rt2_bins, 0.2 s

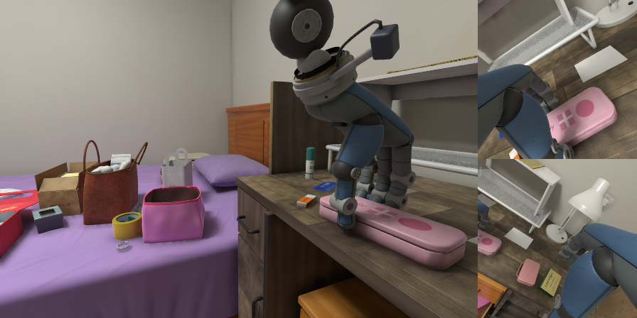R 597 65 1029, 0 0 -100, 100 0 0, 154, tips 26 -17 196, 37 167 199, 7 168 200, -22 168 194. L 745 402 783, 0 0 -100, -99 -10 0, 78, tips 27 -21 198, 37 -125 200, 7 -125 199, -22 -124 194. Camera 403 134 941, 36 92 -18, 93 -36 -1

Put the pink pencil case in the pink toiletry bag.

0 128 128 128 128 128 128 0 128 128 128 128 128 128 128 128 128 128 128 128 128 128 130 128 128 128 152 128 126 128 128 130 128 128 130 128 128 128 128
